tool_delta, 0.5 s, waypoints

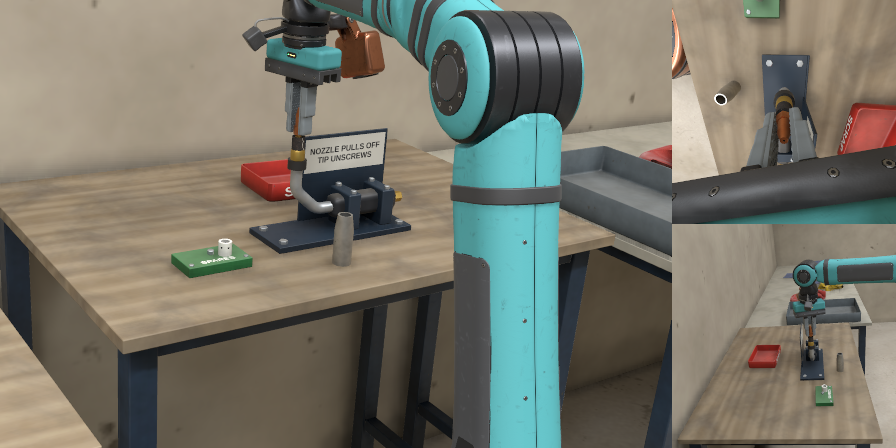R -28 369 1398, 0 100 0, -74 0 67, 14. Camera 1392, 3 35 94, 100 -7 0

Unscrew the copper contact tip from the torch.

R499501500499499357486
